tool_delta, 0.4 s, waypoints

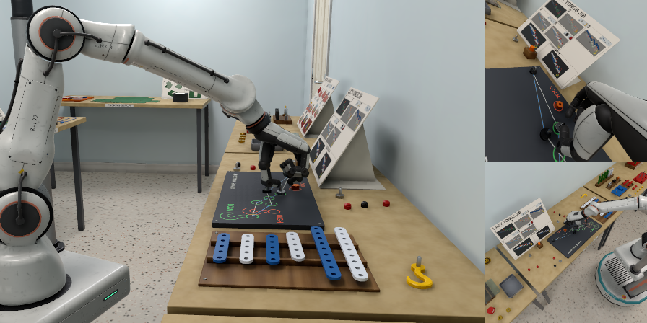R 117 347 1144, 5 100 2, 92 -6 38, 8, tips 24 46 155, 25 88 157, 9 61 105, -14 57 94, -30 56 84. Base. Camera 372, 0 24 97, 100 -1 0

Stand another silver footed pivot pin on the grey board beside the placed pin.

R439639504500498530501t500500500i500499500m500500500r500500499l500500500 B500500500
